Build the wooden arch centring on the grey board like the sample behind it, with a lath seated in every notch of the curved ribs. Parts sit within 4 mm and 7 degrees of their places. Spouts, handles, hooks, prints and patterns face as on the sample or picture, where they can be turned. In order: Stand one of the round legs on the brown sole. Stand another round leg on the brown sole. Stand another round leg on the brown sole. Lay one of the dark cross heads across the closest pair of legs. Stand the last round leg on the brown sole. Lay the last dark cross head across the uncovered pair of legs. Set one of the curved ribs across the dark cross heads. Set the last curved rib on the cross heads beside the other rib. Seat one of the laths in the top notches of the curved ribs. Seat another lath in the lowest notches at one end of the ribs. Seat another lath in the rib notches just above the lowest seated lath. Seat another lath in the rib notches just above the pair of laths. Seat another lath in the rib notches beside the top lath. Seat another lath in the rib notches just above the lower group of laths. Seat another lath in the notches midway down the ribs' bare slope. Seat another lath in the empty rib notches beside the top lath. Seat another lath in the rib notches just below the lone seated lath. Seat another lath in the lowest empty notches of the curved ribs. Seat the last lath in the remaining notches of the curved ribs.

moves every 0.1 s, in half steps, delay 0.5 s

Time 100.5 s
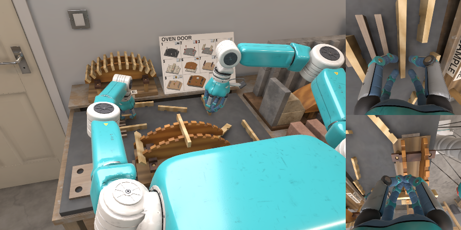C539 R540627417489599498441492420003t500492623i506500624m500508623r494500624e618578412 L449676464495597525418482554032t500523623i522500624m500477624r477500624e453612379

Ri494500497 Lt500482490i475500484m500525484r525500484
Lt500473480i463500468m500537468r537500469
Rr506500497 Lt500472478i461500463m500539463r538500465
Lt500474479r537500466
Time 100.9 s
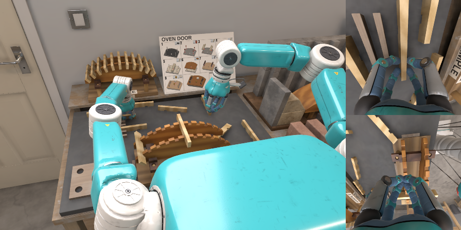C539 R540627417489599498441492420003t500492623i506500624m500508623r494500624e618578412 L449677464495597525418482554021t500518624i517500624m500483624r483500624e453613379

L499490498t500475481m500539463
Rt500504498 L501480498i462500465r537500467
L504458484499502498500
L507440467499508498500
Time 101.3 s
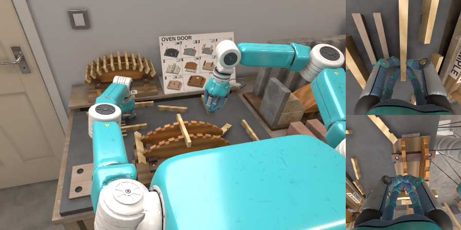C539 R540627417489599498441492420003t500492623i506500624m500508623r494500624e618578412 L449677464495597525418482554014t500513622i514500623m500486623r486500622e453613379

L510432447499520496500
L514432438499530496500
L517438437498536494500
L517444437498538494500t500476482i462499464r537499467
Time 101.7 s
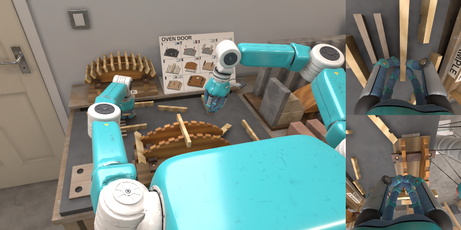C539 R540627417489599498441492420003t500492623i506500624m500508623r494500624e618578412 L449675464495597525418482554013t500512621i514500622m500486623r487500622e452612378

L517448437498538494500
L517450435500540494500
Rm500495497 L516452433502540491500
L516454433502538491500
